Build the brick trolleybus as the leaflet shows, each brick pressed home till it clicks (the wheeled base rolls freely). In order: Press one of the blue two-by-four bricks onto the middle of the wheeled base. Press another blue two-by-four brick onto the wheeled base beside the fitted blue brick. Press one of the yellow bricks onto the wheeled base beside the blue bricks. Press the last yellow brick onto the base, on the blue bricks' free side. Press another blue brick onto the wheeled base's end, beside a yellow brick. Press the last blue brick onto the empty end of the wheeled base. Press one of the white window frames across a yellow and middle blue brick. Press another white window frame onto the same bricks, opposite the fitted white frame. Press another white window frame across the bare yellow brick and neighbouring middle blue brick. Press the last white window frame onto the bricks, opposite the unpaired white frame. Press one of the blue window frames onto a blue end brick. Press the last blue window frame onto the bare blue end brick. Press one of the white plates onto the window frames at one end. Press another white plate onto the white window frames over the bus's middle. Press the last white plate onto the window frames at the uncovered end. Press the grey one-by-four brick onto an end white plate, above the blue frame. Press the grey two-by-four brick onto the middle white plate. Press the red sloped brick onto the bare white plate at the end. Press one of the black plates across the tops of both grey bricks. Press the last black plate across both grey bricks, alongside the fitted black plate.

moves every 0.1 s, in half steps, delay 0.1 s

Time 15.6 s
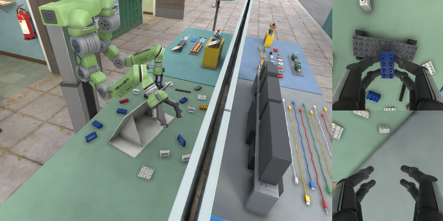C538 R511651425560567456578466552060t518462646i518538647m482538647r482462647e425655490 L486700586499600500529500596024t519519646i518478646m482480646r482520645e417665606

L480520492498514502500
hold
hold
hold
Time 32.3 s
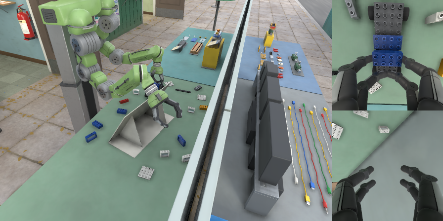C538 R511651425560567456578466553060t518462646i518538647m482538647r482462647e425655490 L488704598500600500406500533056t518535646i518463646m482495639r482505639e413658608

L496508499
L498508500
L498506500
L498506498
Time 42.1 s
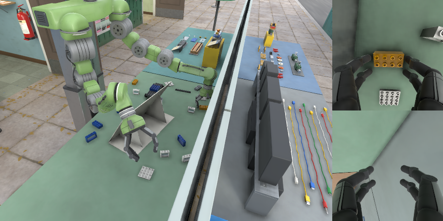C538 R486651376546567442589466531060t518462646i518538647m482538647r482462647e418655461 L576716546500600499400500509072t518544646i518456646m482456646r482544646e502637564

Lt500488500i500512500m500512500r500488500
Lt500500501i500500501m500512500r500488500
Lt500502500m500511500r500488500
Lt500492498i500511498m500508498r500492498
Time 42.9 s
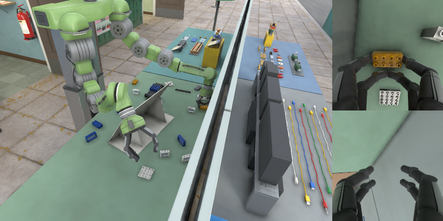C538 R486651376546567442589466531060t518462646i518538647m482538647r482462647e418655461 L576716546500600499400500509057t518535646i518463646m482495638r482506637e502637564

L496490503t500460485m500520489r500480490
L496480503
L496460503r500480488
L496444501
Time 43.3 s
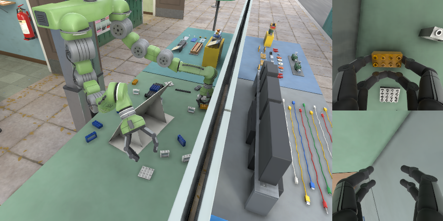C538 R486651376546567442589466531060t518462646i518538647m482538647r482462647e418655461 L576714546501600500400501509056t518534646i518462646m482495639r482505639e501637564

L496440501
L496448501
L498468502
hold
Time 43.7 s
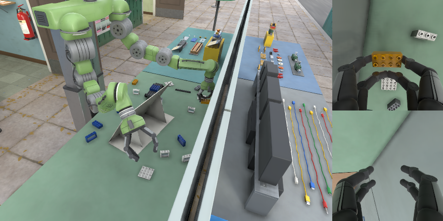C538 R486651376546567442589466531060t518462646i518538647m482538647r482462647e418655461 L576702546501600499400501509056t518534646i518462646m482495639r482505639e500635564

hold
hold
L496496501
R498488500e502490500 L496488501e504496497
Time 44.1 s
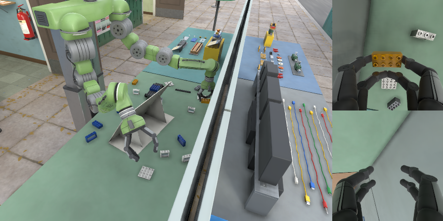C538 R486651376546567442589466531060t518462646i518538647m482538647r482462647e418655461 L576702546500600500400500509056t518534646i518462646m482495639r482505639e500634564

R498474500e502476498 L496474501e504480499
R496458503e504464497 L496458501e504464499
R496450503e505458495 L498450502e504456499
R498456502e504460497 L496456503e504458499
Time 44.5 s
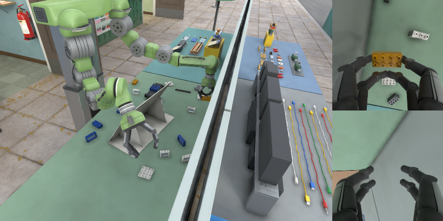C538 R486643376546567442589466531060t518462646i518538647m482538647r482462647e419648461 L576694546501600499400501509056t518534646i518462646m482495639r482505639e500628564

R498460502e504460497 L496460503e504458499
R498462502e502462500 L498462500e504460497
R498464500e502464500 L498464500e504462497
R498466500e502464500 L496464501e504462499
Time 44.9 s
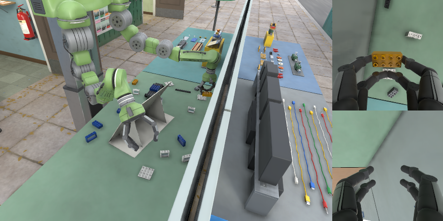C538 R486636376546567442589466531060t518462646i518538647m482538647r482462647e419642461 L576687546501600499400501509056t518534646i518462646m482495639r482505639e500622564

R498470500e500466502 L496470503e504464499
R496484503e498478502 Le504474499
hold
hold
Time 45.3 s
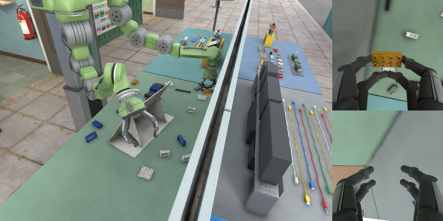C538 R486631376546567442589466531060t518462646i518538647m482538647r482462647e418635461 L575682546500600500400500509056t518534646i518462646m482495639r482505639e500615564

hold
L498496500
hold
B494500500
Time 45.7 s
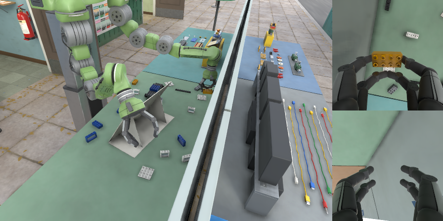C538 R486632376546567442589466531060t518462646i518538647m482538647r482462647e418636461 L576682546500600499400501509056t518534646i518462646m482495639r482505639e500615564

B484500500
B472500500
B461500499
B451500499
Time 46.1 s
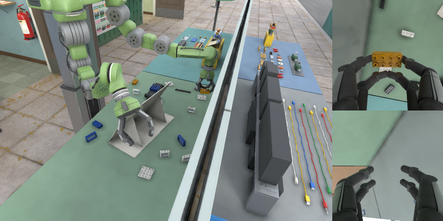C538 R479632378546567442589466531060t518462646i518538647m482538647r482462647e412636463 L569683548500600500400500509056t518534646i518462646m482495639r482505639e494615567

B444501499
B439501500
B435500500
B434500499
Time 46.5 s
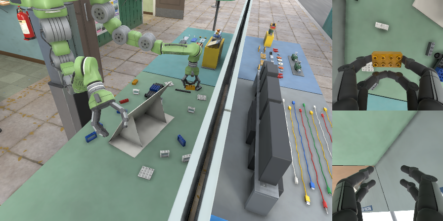C538 R453631387546567442589465530060t518462646i518538647m482538647r482462647e390636472 L544682557501600499400501509056t518534646i518462646m482495639r482505639e472615575

R502500500 B435501499
B438501499
B443500500
B449500499
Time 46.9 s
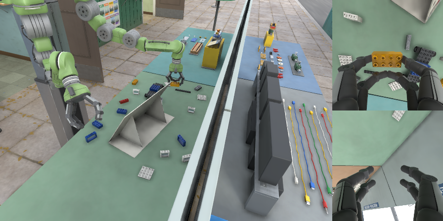C538 R427631397546567441589465530060t518462646i518538647m482538647r482462647e364636481 L518682566501600499400501509056t518534646i518462646m482495639r482505639e446615584

B457501499
B468501500
B479500500
B490500500
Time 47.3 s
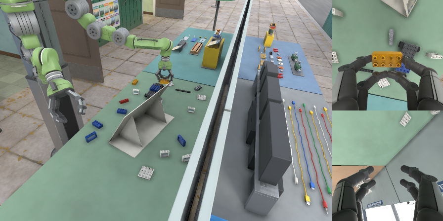C538 R411631403546567441589465530060t518462646i518538647m482538647r482462647e346635488 L502681573501600499400501510056t518534646i518462646m482495639r482505639e428615591

hold
hold
hold
hold
